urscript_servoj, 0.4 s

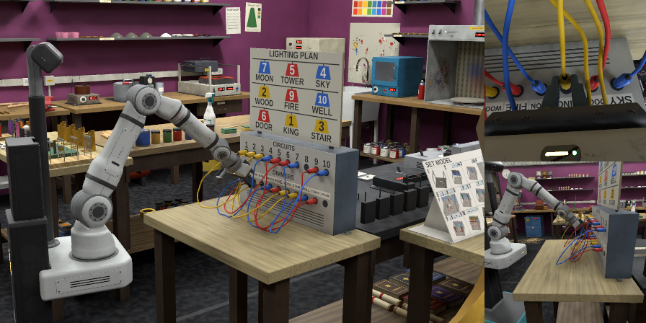R joints -10 24 105 30 7 -33, 712 128 967, 68 18 -71, -26 97 0, 16. Torso joints 416. Base. Camera -300 -2013 1587, 40 89 -22, 91 -41 0
servoj([-0.1749, 0.4275, 1.8380, 0.5253, 0.1166, -0.5842])
rq_move(217)
set_torso([0.416])
set_base([0.000, 0.000, 0.0000])

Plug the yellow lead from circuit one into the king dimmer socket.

servoj([-0.1795, 0.5014, 1.7191, 0.3523, 0.1567, -0.4067])
rq_move(254)
